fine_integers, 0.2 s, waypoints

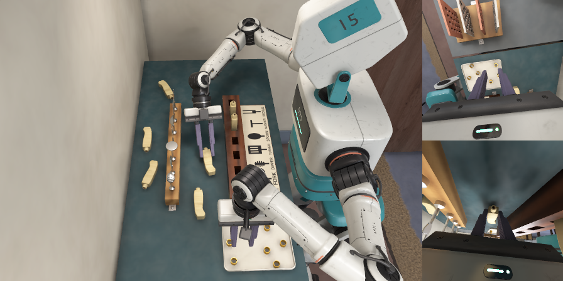R 423 -78 29, -8 69 -72, -99 -11 0, 29. L 341 339 179, 0 0 -100, 100 0 0, 32. Base. Camera 438 804 1106, -2 -66 -75, -100 3 0
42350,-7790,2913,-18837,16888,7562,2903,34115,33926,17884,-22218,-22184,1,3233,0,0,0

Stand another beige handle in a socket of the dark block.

41613,-8046,6820,-18147,19048,5853,1903,34076,33958,17919,-22225,-22183,3,3233,-1,-1,-1
